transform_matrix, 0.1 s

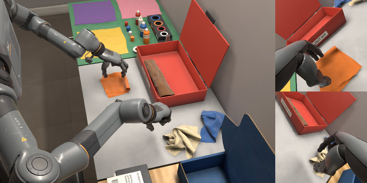R 557 -231 120, 8 4 -100, 88 46 9, 20, tips 17 21 124, 26 72 125, 6 44 75, -13 40 67. L 480 135 60, 1 -1 -100, -99 15 -1, 62, tips 17 -7 124, 27 -86 125, 6 -86 124, -13 -40 66. Base. Camera 300 -844 971, 20 67 -72, 96 -28 1
right matrix: -0.465 0.881 0.081 0.557 0.885 0.464 0.038 -0.231 -0.004 0.089 -0.996 0.120; gripper: 0.020; thumb: 0.017 0.021 0.124; index: 0.026 0.072 0.125; middle: 0.006 0.044 0.075; ring: -0.013 0.040 0.067
left matrix: -0.147 -0.989 0.007 0.480 -0.989 0.147 -0.012 0.135 0.011 -0.009 -1.000 0.060; gripper: 0.062; thumb: 0.017 -0.007 0.124; index: 0.027 -0.086 0.125; middle: 0.006 -0.086 0.124; ring: -0.013 -0.040 0.066
base: 0.000 0.000 0.000

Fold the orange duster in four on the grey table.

right matrix: -0.466 0.881 0.081 0.557 0.885 0.464 0.038 -0.231 -0.004 0.090 -0.996 0.120; thumb: 0.017 0.021 0.123; index: 0.026 0.071 0.125; ring: -0.013 0.040 0.066
left matrix: -0.060 -0.998 -0.012 0.481 -0.998 0.061 -0.005 0.129 0.006 0.012 -1.000 0.041; thumb: 0.017 -0.008 0.124; index: 0.027 -0.085 0.125; ring: -0.013 -0.040 0.067
